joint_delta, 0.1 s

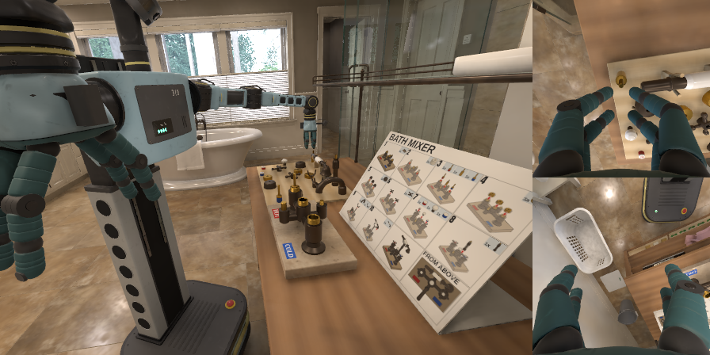R joints -36 85 63 116 -82 115 113, 344 -428 305, 0 0 -100, 0 100 0, 112, tips 19 -66 131, 19 66 131, -19 66 131, -19 -66 131. L joints 75 70 -82 38 92 -82 72, 426 671 107, 0 0 -100, 26 -97 0, 20, tips 19 18 131, 19 -18 131, -19 -17 131, -19 18 131. Torso joints 650. Base. Camera 586 -578 416, -30 89 -36, 95 29 -7

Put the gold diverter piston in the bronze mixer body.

L490493500489506509495500t500500500i500500500m500501500r500500500 B500500500
